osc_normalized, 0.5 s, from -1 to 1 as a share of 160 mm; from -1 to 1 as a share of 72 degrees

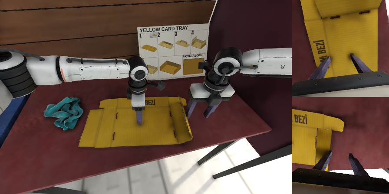R 427 -222 63, 1 -1 -100, 4 -100 1, 70. L 468 29 15, 1 1 -100, -100 -4 -1, 84. Base. Head 0 49. Camera 145 -1 497, 66 0 -75, 0 -100 0

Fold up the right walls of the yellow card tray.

[-0.009, 0.201, 0.157, 0.000, 0.000, 0.000, -0.17, 0.000, 0.000, 0.000, 0.000, 0.000, 0.000, -0.31, 0.000, 0.002, 0.001, 0.000, 0.000]
